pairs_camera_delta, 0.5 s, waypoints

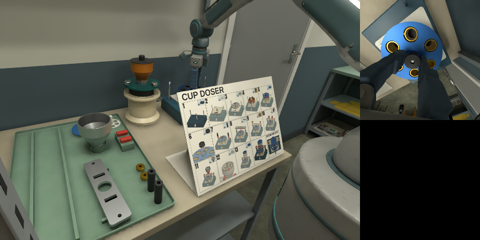R 74 -171 979, -6 83 56, 29 -52 80, 34. Base. Camera 483, 8 -86 -50

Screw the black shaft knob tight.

position x=+0 y=+0 z=+1 rotation rx=+0.4 ry=+1.1 rz=+0.9 grip=+15 | base forward=+0 left=+0 turn_left=+0.0
